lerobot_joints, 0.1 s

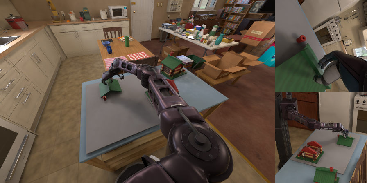R joints 80 38 -85 45 116 -51 -83, 673 -254 900, 35 -13 -93, 34 94 0, 25, tips 13 20 105, 20 58 105, 5 58 106, -8 34 56, -18 33 50. Torso joints 637. Base. Head -42 45. Camera 112 -57 1360, 52 -47 -71, -67 -75 0
{"j1.pos": 79.9, "j2.pos": 37.9, "j3.pos": -85.3, "j4.pos": 45.3, "j5.pos": 116.1, "j6.pos": -51.4, "j7.pos": -82.8, "grip.pos": 32, "thumb_x.pos": 12.9, "thumb_y.pos": 20.3, "thumb_z.pos": 104.6, "index_x.pos": 19.8, "index_y.pos": 58.4, "index_z.pos": 105.4, "middle_x.pos": 5.5, "middle_y.pos": 58.1, "middle_z.pos": 105.6, "ring_x.pos": -8.0, "ring_y.pos": 33.7, "ring_z.pos": 55.6, "little_x.pos": -18.3, "little_y.pos": 32.7, "little_z.pos": 50.0, "t1.pos": 636.7, "forward.pos": 0.0, "left.pos": 0.0, "turn_left.pos": 0.0, "pan.pos": -41.8, "tilt.pos": 45.4}

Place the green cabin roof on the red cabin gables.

{"j1.pos": 79.9, "j2.pos": 38.0, "j3.pos": -85.3, "j4.pos": 45.3, "j5.pos": 116.1, "j6.pos": -51.3, "j7.pos": -82.7, "grip.pos": 22, "thumb_x.pos": 12.9, "thumb_y.pos": 25.3, "thumb_z.pos": 104.6, "index_x.pos": 19.8, "index_y.pos": 53.4, "index_z.pos": 105.4, "middle_x.pos": 5.5, "middle_y.pos": 52.1, "middle_z.pos": 105.6, "ring_x.pos": -8.0, "ring_y.pos": 33.8, "ring_z.pos": 55.1, "little_x.pos": -17.9, "little_y.pos": 32.6, "little_z.pos": 49.4, "t1.pos": 636.7, "forward.pos": 0.0, "left.pos": 0.1, "turn_left.pos": 0.0, "pan.pos": -41.9, "tilt.pos": 45.3}
